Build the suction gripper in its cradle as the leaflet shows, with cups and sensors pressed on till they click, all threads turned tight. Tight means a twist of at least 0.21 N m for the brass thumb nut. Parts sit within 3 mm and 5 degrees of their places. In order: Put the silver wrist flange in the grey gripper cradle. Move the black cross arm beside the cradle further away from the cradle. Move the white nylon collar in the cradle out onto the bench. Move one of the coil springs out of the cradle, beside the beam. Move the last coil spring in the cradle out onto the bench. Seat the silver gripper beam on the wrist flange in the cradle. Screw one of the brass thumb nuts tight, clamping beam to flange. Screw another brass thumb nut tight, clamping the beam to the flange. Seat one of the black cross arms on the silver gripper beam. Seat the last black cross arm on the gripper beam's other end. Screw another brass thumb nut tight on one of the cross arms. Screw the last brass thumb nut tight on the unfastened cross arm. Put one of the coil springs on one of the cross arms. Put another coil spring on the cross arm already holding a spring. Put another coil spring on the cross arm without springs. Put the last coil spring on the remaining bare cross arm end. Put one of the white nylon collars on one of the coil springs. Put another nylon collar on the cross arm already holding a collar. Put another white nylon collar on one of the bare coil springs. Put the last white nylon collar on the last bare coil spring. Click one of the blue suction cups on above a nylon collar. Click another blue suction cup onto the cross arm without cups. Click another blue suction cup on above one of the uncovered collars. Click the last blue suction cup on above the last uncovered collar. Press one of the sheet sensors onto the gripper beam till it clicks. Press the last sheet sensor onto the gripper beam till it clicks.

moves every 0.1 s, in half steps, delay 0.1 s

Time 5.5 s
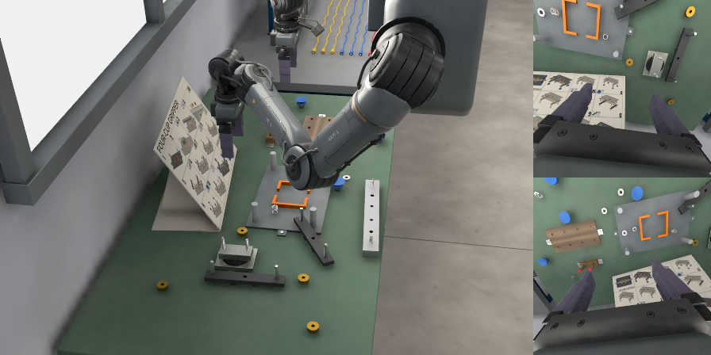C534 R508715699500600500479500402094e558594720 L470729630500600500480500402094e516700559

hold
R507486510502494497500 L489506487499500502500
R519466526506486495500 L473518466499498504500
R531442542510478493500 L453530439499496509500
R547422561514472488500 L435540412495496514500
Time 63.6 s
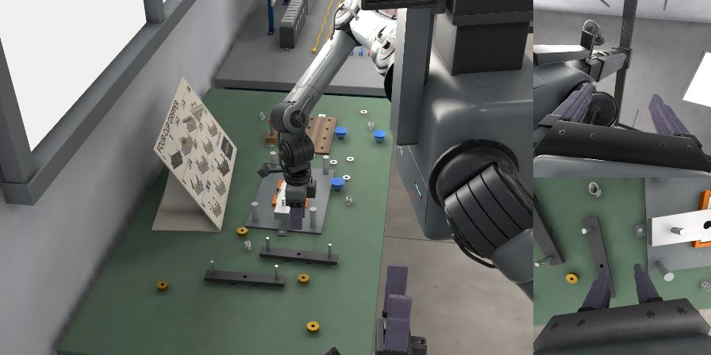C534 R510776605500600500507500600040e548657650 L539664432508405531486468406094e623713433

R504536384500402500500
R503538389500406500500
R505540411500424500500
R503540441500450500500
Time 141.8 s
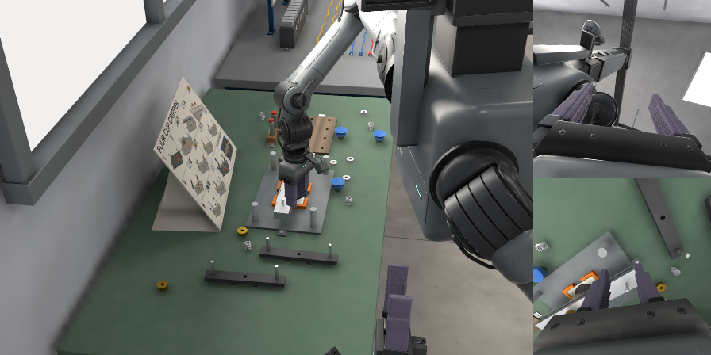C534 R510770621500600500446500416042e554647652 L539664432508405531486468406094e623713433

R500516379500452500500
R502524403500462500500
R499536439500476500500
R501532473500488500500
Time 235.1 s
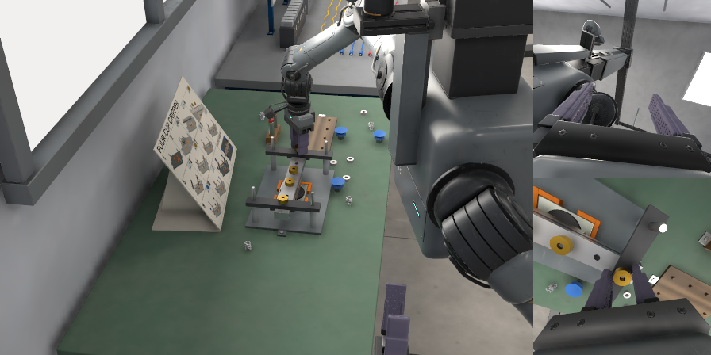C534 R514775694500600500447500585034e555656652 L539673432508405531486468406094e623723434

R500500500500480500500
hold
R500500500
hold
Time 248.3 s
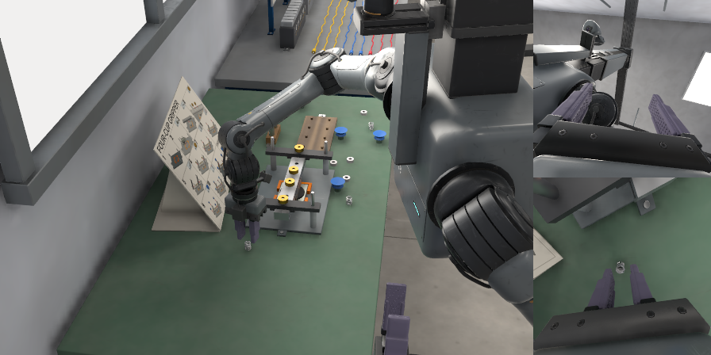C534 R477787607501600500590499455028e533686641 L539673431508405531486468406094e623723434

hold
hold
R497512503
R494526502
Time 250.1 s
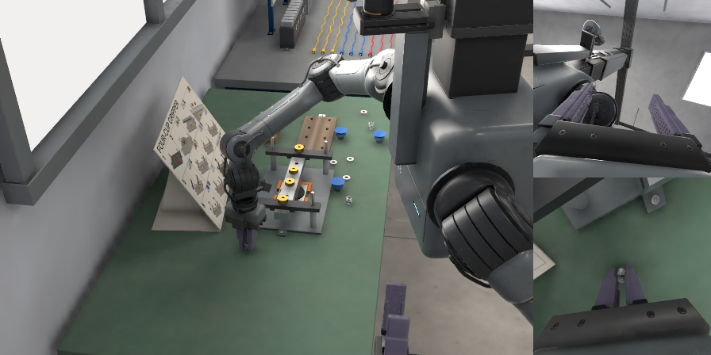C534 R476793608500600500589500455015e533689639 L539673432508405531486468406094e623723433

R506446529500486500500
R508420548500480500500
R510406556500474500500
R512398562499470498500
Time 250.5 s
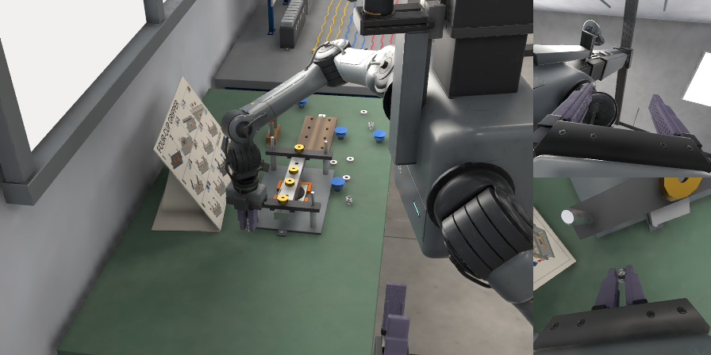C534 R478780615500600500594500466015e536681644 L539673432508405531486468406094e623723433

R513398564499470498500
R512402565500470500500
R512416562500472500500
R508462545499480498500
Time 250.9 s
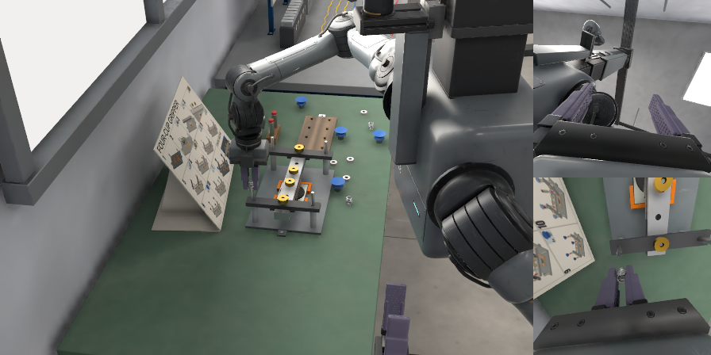C534 R480758630499600500599501489015e545666650 L539673432508405531486468406094e623723433

R506508526499488498500
R502520509500494500500
hold
hold
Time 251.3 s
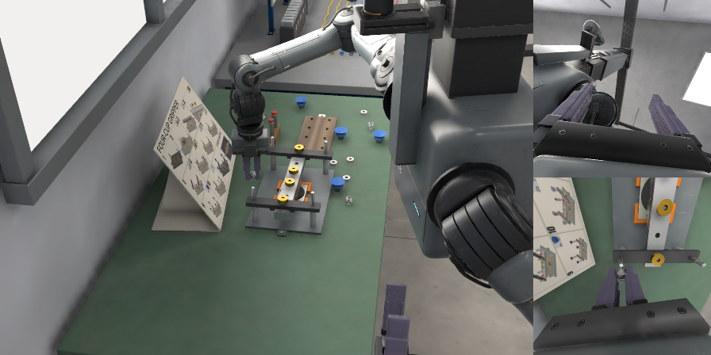C534 R481757635500600500600500498015e548662651 L539673431508405531486468406094e623723433

hold
R497516500
R497530500
R497532500
R498530501
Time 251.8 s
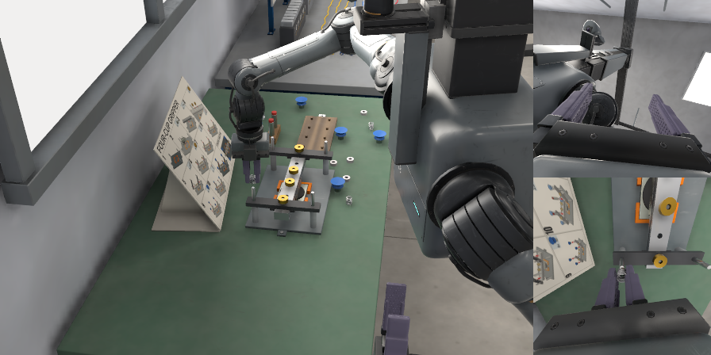C534 R481760635500600500600500498015e547664650 L539673432508405531486468406094e623723433

R500536500
R500542500
R500542500
R500536500
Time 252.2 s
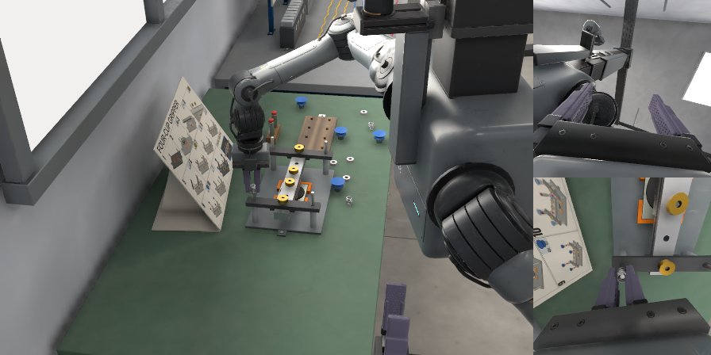C534 R481768635500600500600500498015e545668649 L539673432508405531486468406094e623723433

R500520500
hold
R500500500
hold
R500500500500500500510
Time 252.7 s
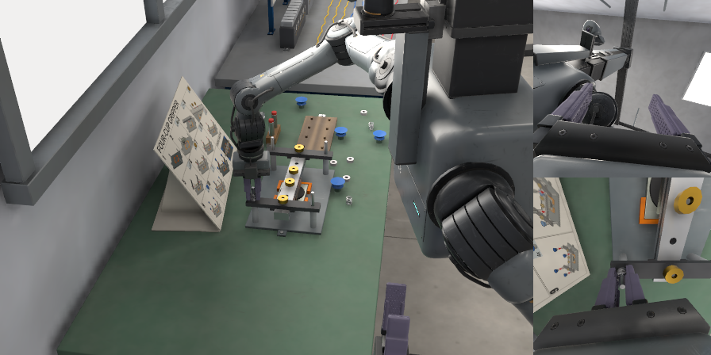C534 R481773635500600500600500498015e544670649 L539673432508405531486468406094e623723433

R500500500500500500509
hold
hold
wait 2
R500496500
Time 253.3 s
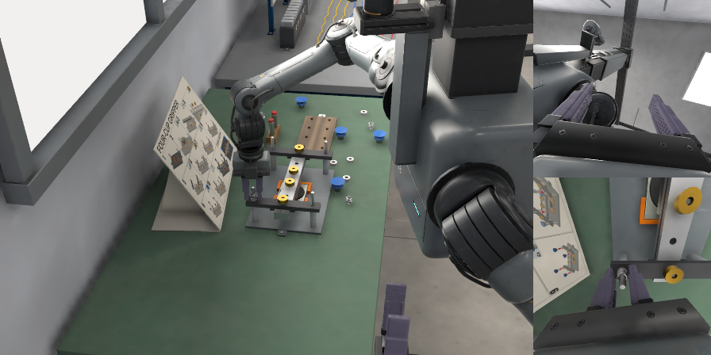C534 R481773635500600500600500498024e544670649 L539673432508405531486468406094e623723433

R500474500
R503448500
R525440508500496500500
R549448517500492500504
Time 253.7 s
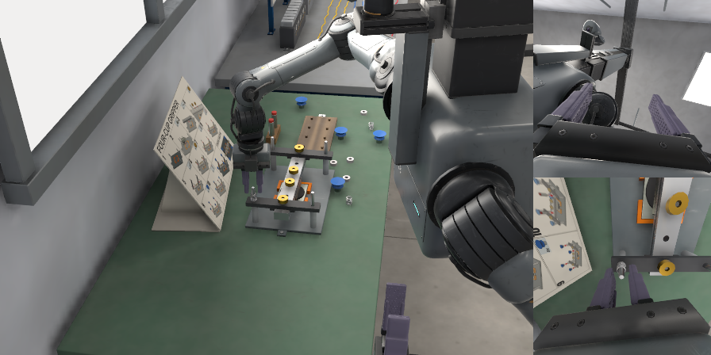C534 R481766635499600500600501498024e546667650 L539673431508405531486468406094e623723433

R579484524500488500500
R598520529500486500500
R606538530499484498500
R605540531499484498500e540450498
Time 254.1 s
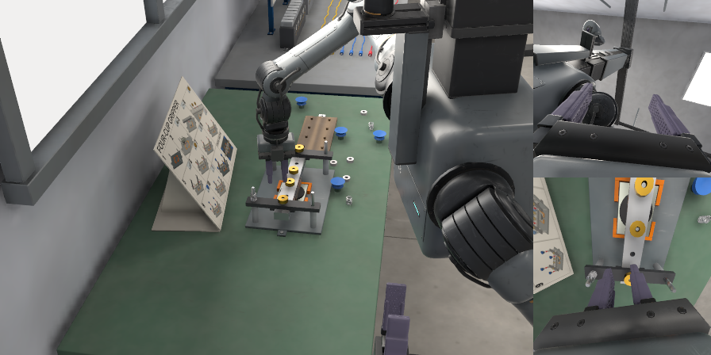C534 R500765641500600500600500508028e557652652 L539673432508405531486468406094e623723433

R602542531500484500500
R601542529498484501500
R602544531500486500500
R600546532500486500500
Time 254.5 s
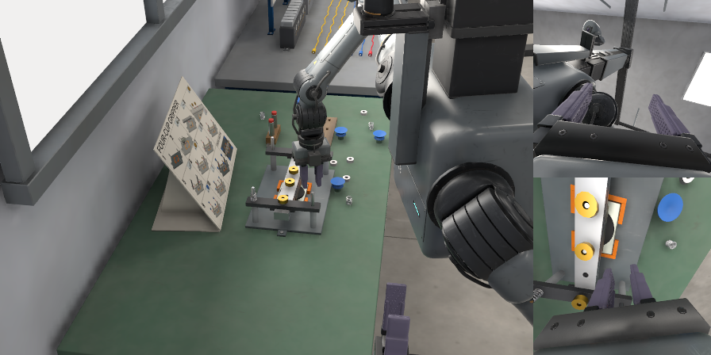C534 R523774647500600500598500520028e563642651 L539673432508405531486468406094e623723433

R596546530500484500500
R588542526501486502500
R566538518501490502500
R541532513500494500500
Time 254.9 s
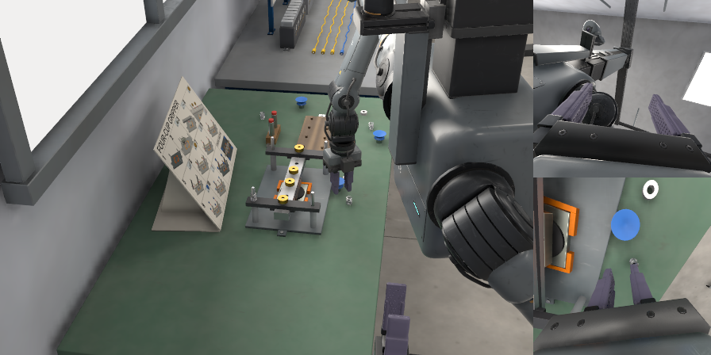C534 R544784654500600500595500530028e564641651 L539673432508405531486468406094e623723433

R519518505
hold
hold
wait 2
R499514498
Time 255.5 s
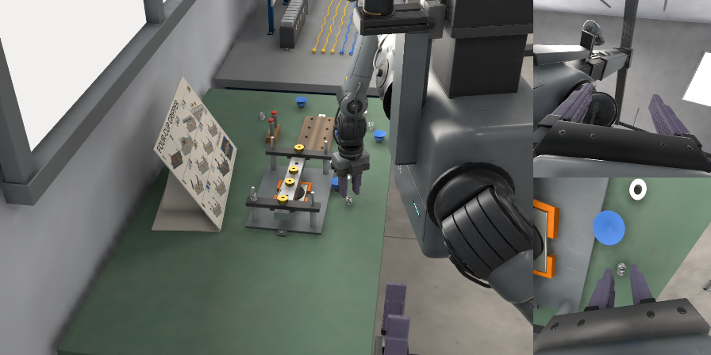C534 R547787655500600500595500532028e563644652 L539673432508405531486468406094e623723433

R499526496
R499528496
R499522498
R500512500
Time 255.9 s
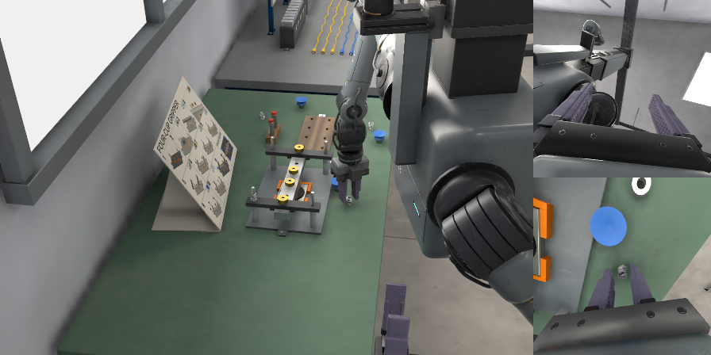C534 R547792654500600500595500532028e562648652 L539673431508405531486468406094e623723433

hold
hold
R501500502500500500472
hold
hold
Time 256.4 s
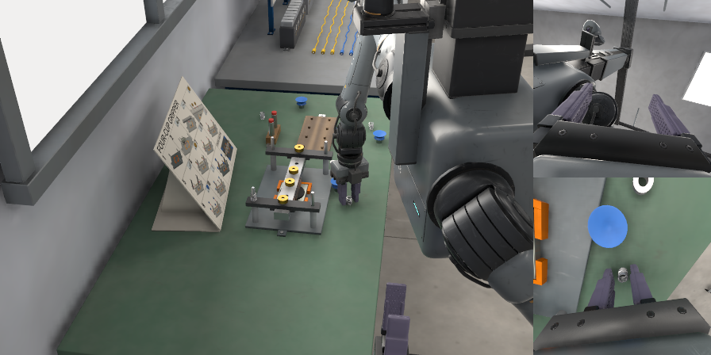C534 R547793654500600500595500532028e561649652 L539673432508405531486468406094e623723433

hold
hold
hold
hold
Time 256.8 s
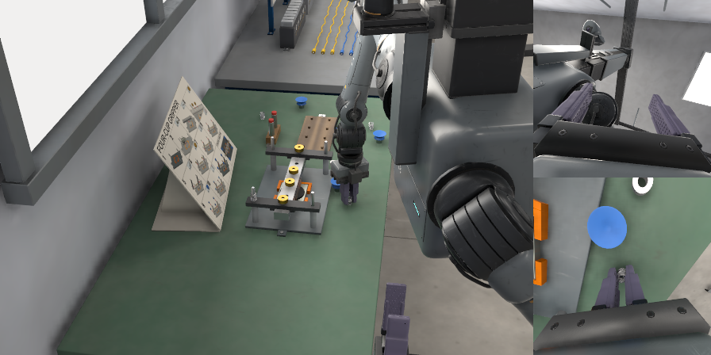C534 R547793654500600500595500532015e561649652 L539673432508405531486468406094e623723433

hold
R494480492
R485456484
R469440471
R455432457e522454492
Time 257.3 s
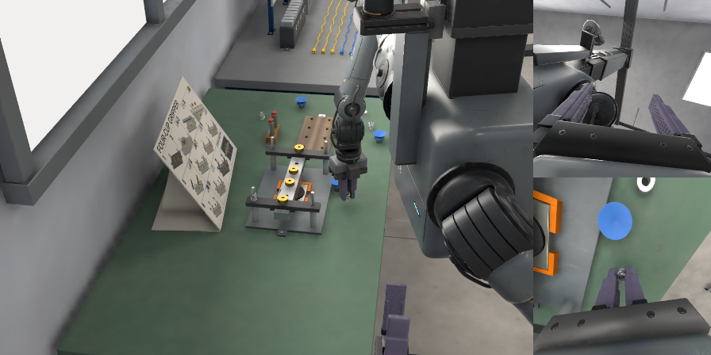C534 R545787652500600500595500532015e563645652 L539673432508405531486468406094e623723433

R448426449
R447424448
R446426446
R445428444
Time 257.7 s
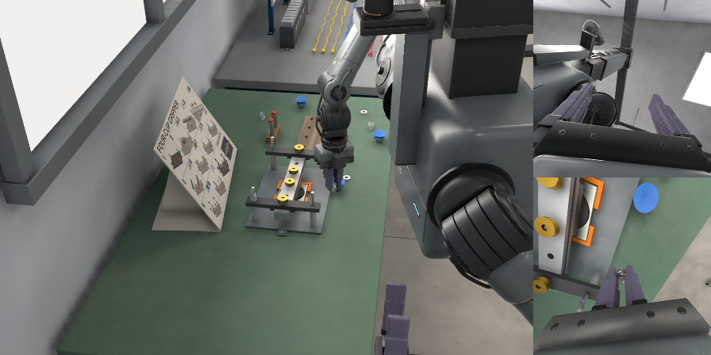C534 R533770640500600500595500532015e567635650 L539673432508405531486468406094e623723434

R449434446
R452442451
R463470463
R475498476
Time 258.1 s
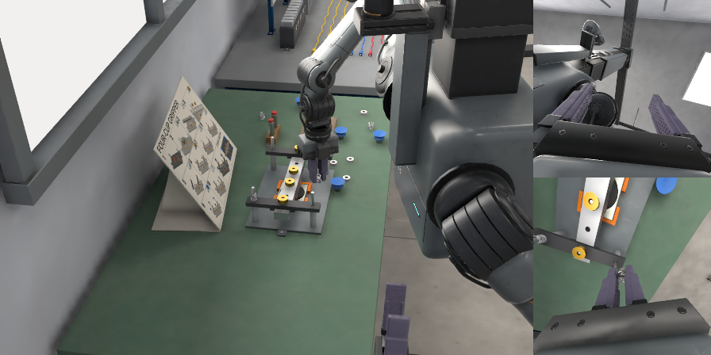C534 R522756629500600500595500532015e569631649 L539673432508405531486468406094e623723434

R487506487
hold
hold
hold
R500516500
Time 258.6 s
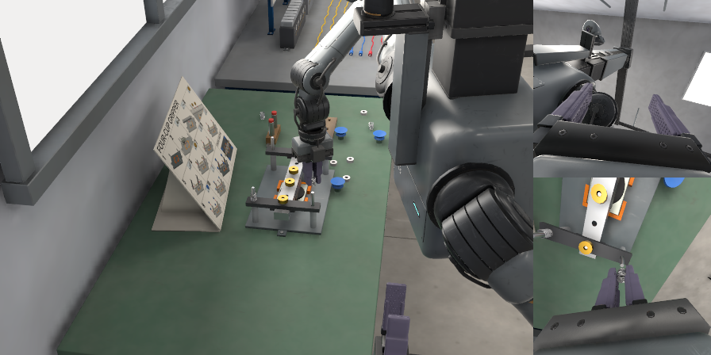C534 R520757627500600500595500532015e567634650 L539673432508405531486468406094e623723434

R500530500
R500534500
R500532500
R500534500
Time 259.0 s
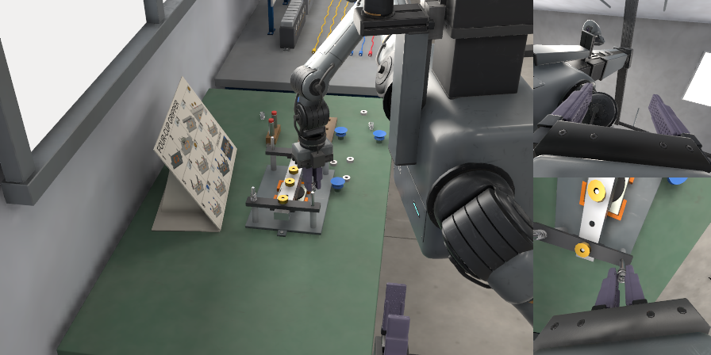C534 R520762627500600500595500532015e564638650 L539673432508405531486468406094e623723434

R500540500
R500542500
R500536500
R503520500
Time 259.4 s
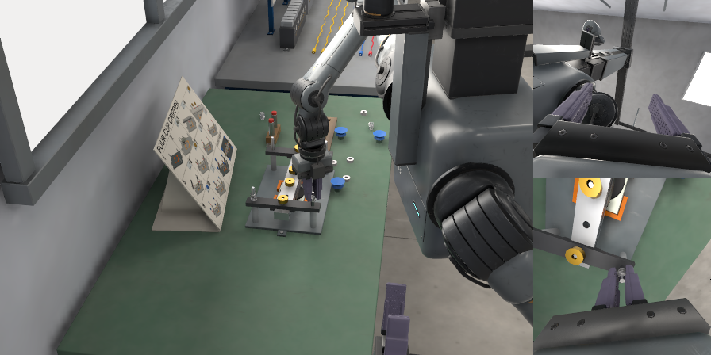C534 R520771627500600500595500532015e561644652 L539673432508405531486468406094e623723434

R500506500
hold
R500500500
R500500500500500500510
R500500500500500500509
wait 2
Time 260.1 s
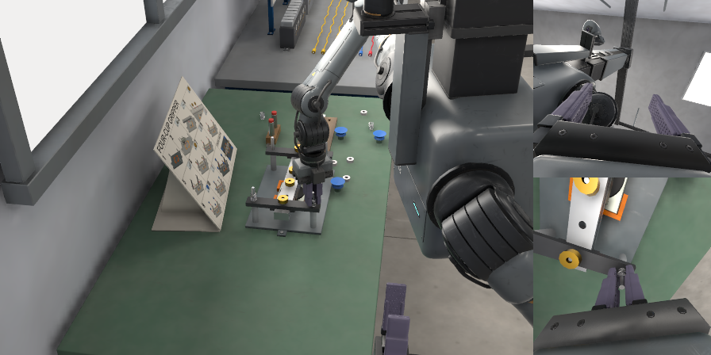C534 R520774627500600500595500532015e560646652 L539673432508405531486468406094e623723434

hold
hold
R500496500
R500472500
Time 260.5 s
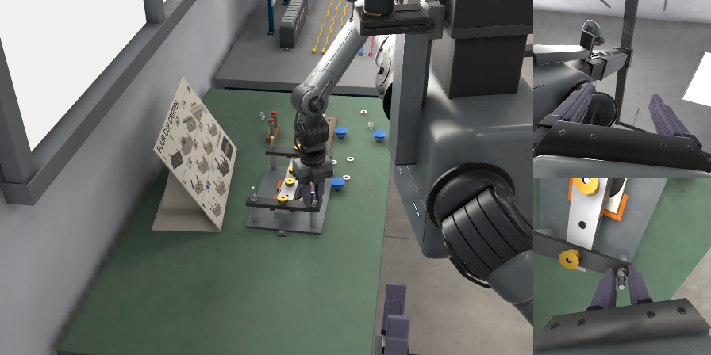C534 R520773627500600500595500532024e560646652 L539673432508405531486468406094e623723434

R500446500
R500440500
R500448500
R502470499
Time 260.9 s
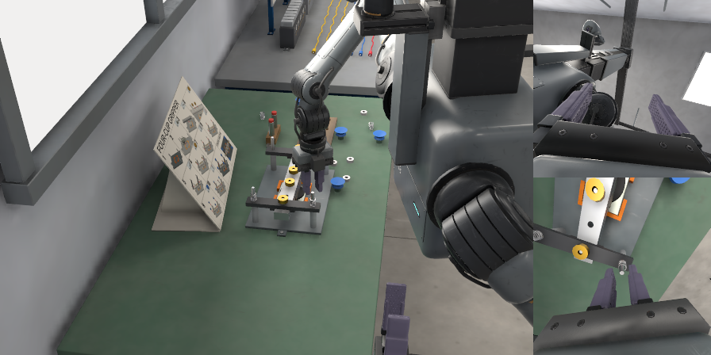C534 R520763627500600500595500532024e564638651 L539673432508405531486468406094e623723434

hold
R500500500
hold
hold
B499495500
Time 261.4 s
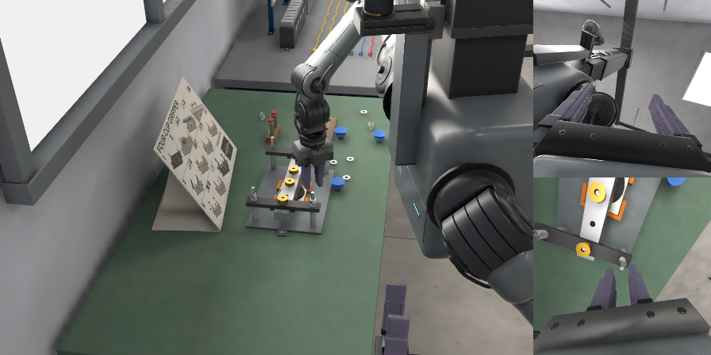C534 R520760627500600500595500532024e565636650 L539673432508405531486468406094e623723434

B498486500
B497476500
B496466500
B495458500
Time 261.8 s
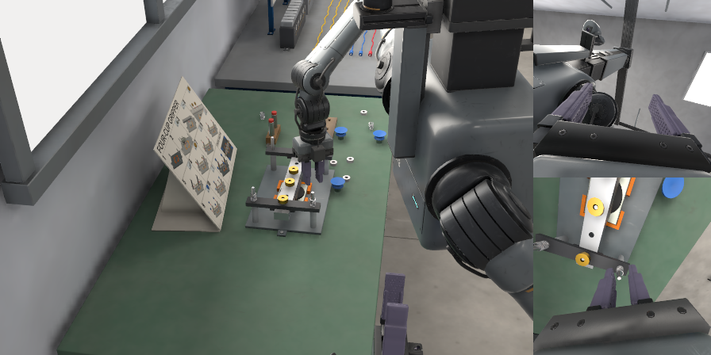C534 R521760634500600500595500532024e566636656 L539673439508405531486468406094e623723439

B494451500
B494445500
B493440500
B492437500
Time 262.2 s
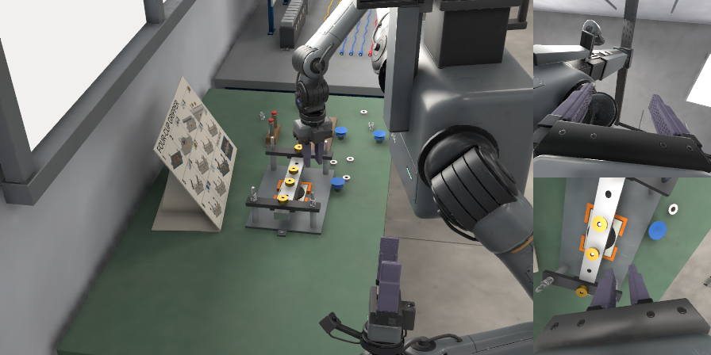C534 R522760657500600500595500532024e567636677 L540673462508405531486468406094e624723461

B492435501
B492435501
B492435500
B493438500
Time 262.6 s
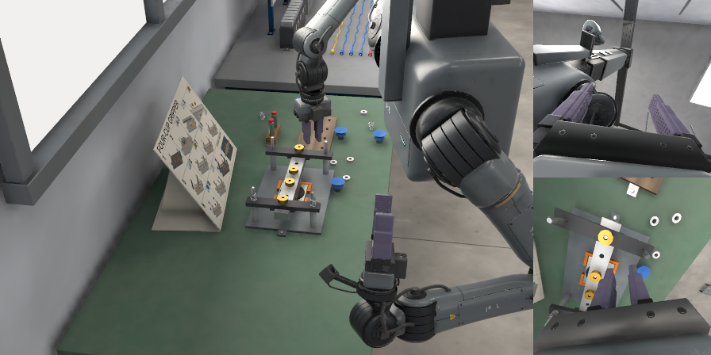C534 R524760687500600500595500532024e568636706 L542673492508405531487468406094e626723490

B493442500
B493447500
B494454500
B495461500
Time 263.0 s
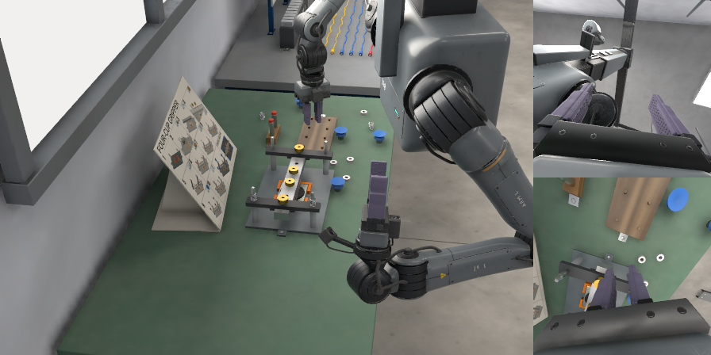C534 R525760713500600500595500532024e570636733 L544673517508405531486468406094e628723517

B497470500
B498479500
B499489500
hold
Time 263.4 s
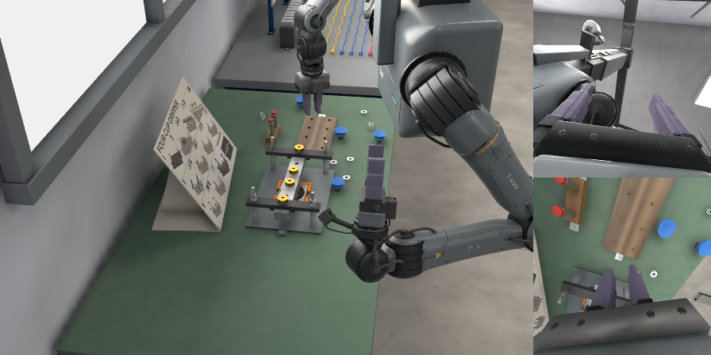C534 R526760725500600500595500532024e571636747 L544673530508405531486468406094e628723531

hold
hold
hold
hold
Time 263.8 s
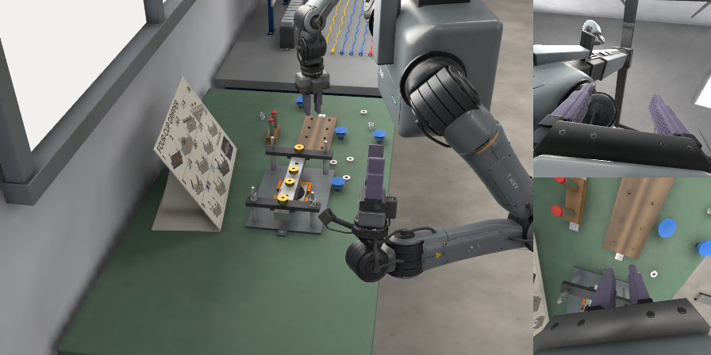C534 R526760725500600500595500532024e571636748 L544673529508405531486468406094e628723532

hold
R482506522500478500504
R465512549500456500500
R448518573500436500500
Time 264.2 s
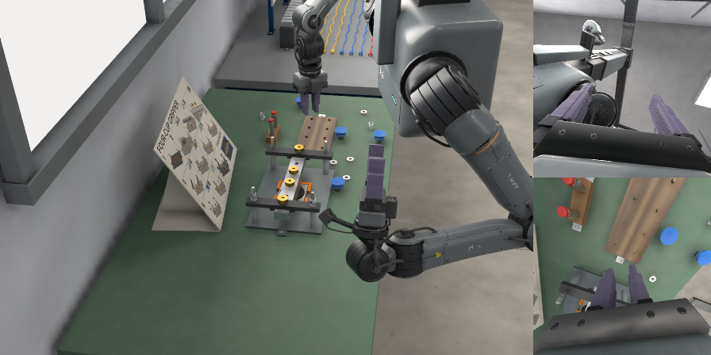C534 R523761728500600500590500543024e570636748 L545673529508405531486468406094e628723532

R437522587500420500500
R432524594500414500500
R430526595501412502500
R431528592501412502500
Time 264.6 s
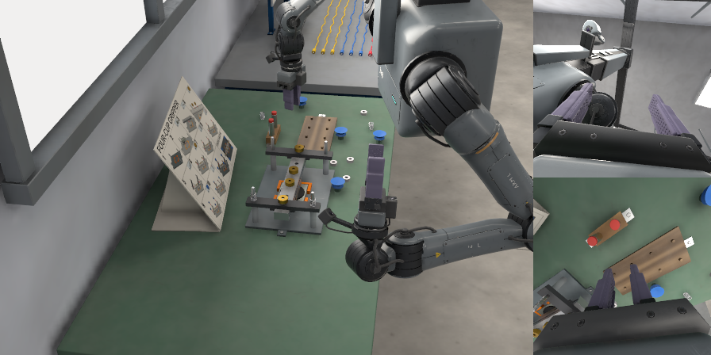C534 R509766748500600500549500587028e565645750 L544673529508405531486468406094e628723532

R432528591501414502500
R437528587500420500500
R441528583503424500500
R449532570503434500500
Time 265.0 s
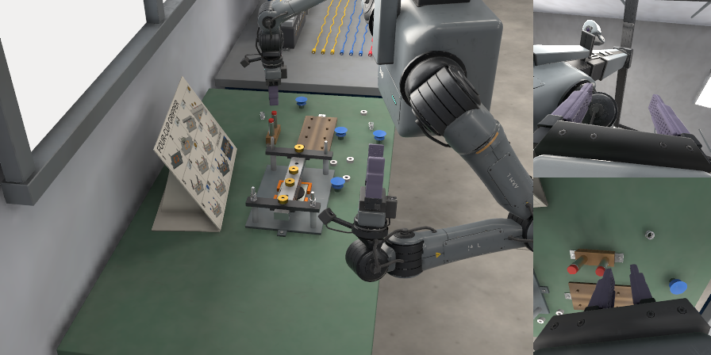C534 R495772768500600499488501599028e556663749 L544673530508405531486468406094e628723532

R457538555500446500500e431562469
R464542547500454500500e420546462
R467540542503464500500e419540455
R480546524503478500500e432538454
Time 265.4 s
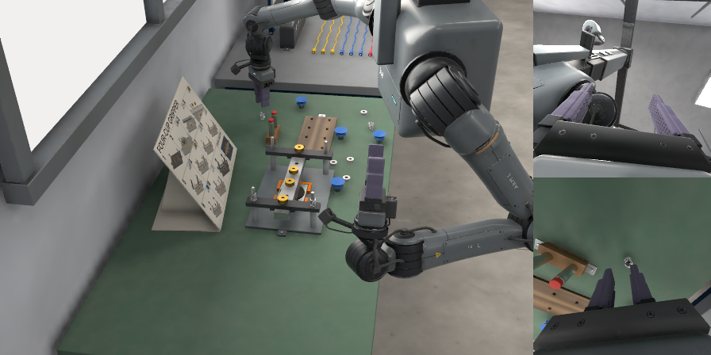C534 R486781780500600498451501587028e541678742 L544673530508405531486468406094e628723532

R490540510503490500500e453530464
R497522505
hold
hold
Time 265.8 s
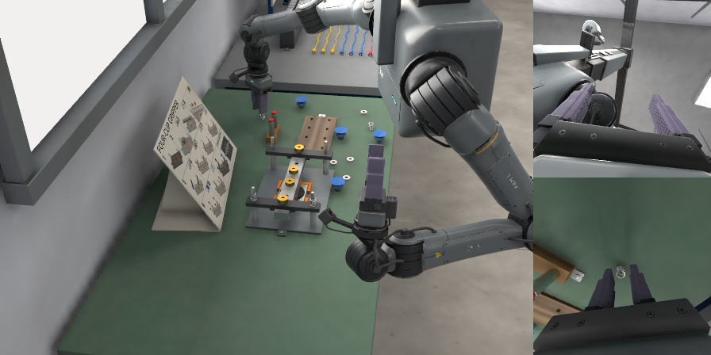C534 R484788782500600499444501583028e529685735 L544673529508405531486468406094e628723532

hold
R507510499
R514522499
R513526500e504506499
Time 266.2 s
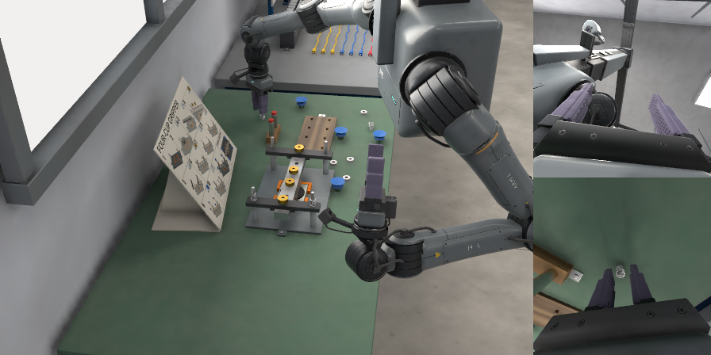C534 R485789782500600500444500583028e530685735 L544673529508405531486468406094e628723532

R504526499e490510488
R497514500
hold
hold
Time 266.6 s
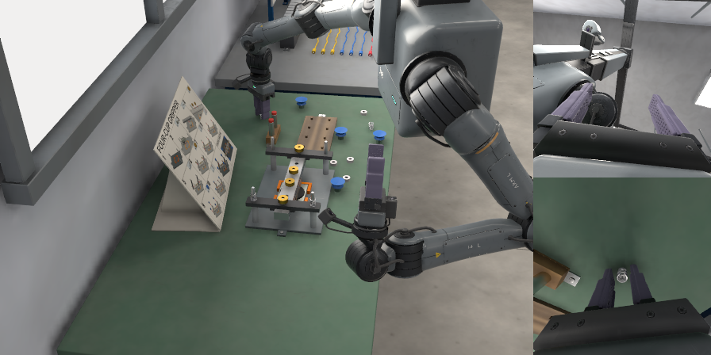C534 R486793782500600500444500583028e528687733 L544673529508405531486468406094e628723532

R501500502500500500472
hold
hold
hold
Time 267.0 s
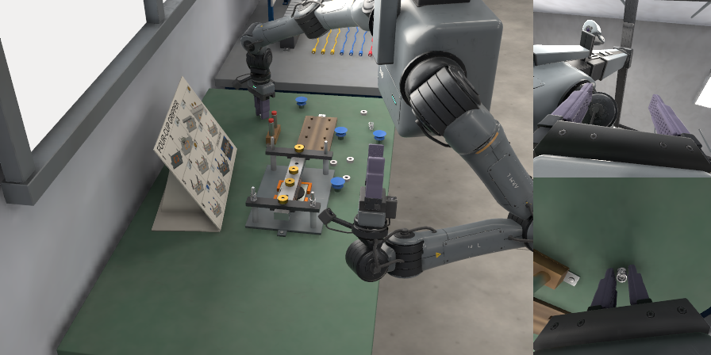C534 R486793782500600500444500583016e528687733 L544673529508405531486468406094e628723532

hold
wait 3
R496474495
R490448485500504500500
R476436460500514500500
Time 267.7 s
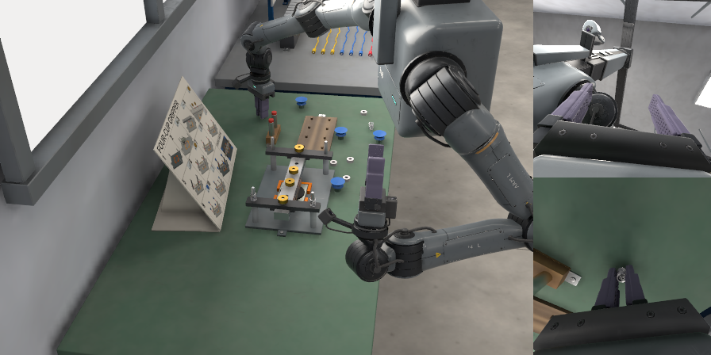C534 R486791781500600500445500583015e531685735 L544673529508405531486468406094e628723532

R459442427500522500500
R452450405500528500500
R457456399500530500500
R467458396499532498500
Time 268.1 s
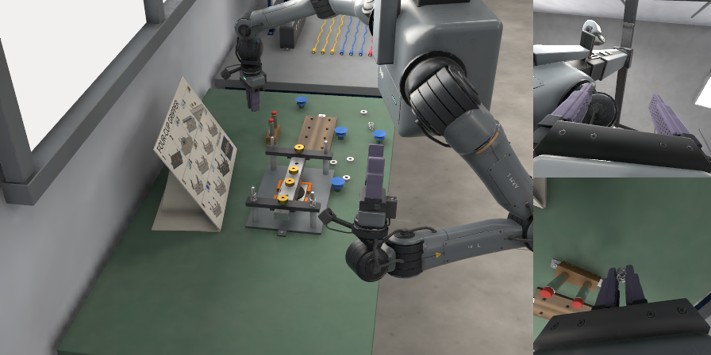C534 R478778767500600501458499591015e539676742 L544673529508405531486468406094e628723532

R478462390497536500500
R489464388498538501500
R503464387500538500500
R516464389499536498500
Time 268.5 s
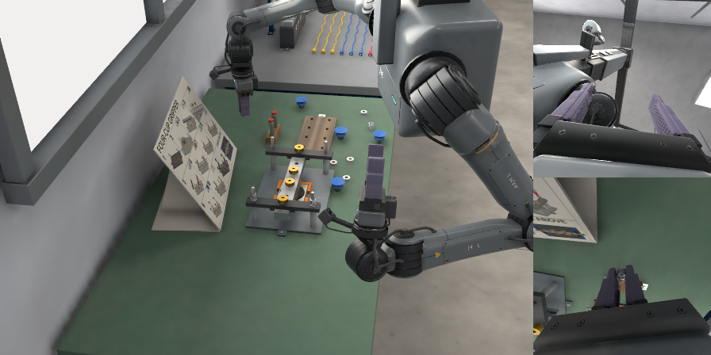C534 R473769743500600501484499599015e541674743 L544673529508405531486468406094e628723532

R528464392499536498500
R542466396499536498500
R553470398497536500500
R561474407497534500500
